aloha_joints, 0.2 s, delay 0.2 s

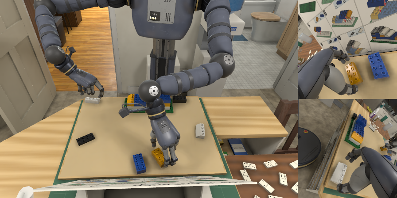R joints 66 71 -89 106 113 -56 -74, 406 -263 60, 0 -1 -100, -8 100 -1, 71, tips 15 4 124, 24 90 125, 6 90 125, -10 40 66, -21 39 60. L joints 59 11 -70 69 20 -94 94, 644 97 47, 0 0 -100, -73 -68 0, 71, tips 15 -4 124, 24 -89 126, 6 -90 125, -10 -40 66, -22 -39 60. Torso joints 791. Base. Camera 1032 123 618, -75 -14 -65, -20 98 2
[1.031, 0.197, -1.214, 1.206, 0.352, -1.637, 1.633, 0.74, 0.015, -0.004, 0.124, 0.024, -0.089, 0.126, 0.006, -0.090, 0.125, -0.010, -0.040, 0.066, -0.022, -0.039, 0.060, 1.146, 1.231, -1.550, 1.855, 1.970, -0.974, -1.288, 0.74, 0.015, 0.004, 0.124, 0.024, 0.090, 0.125, 0.006, 0.090, 0.125, -0.010, 0.040, 0.066, -0.021, 0.039, 0.060, 0.791, 0.000, 0.000, 0.000]

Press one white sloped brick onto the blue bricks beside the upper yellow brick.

[1.011, 0.188, -1.218, 1.176, 0.338, -1.603, 1.640, 0.74, 0.015, -0.004, 0.124, 0.024, -0.089, 0.126, 0.006, -0.090, 0.125, -0.010, -0.040, 0.065, -0.021, -0.039, 0.059, 1.146, 1.230, -1.550, 1.855, 1.970, -0.974, -1.288, 0.74, 0.015, 0.004, 0.124, 0.024, 0.090, 0.125, 0.006, 0.090, 0.125, -0.010, 0.041, 0.066, -0.021, 0.039, 0.060, 0.791, 0.000, 0.000, 0.000]
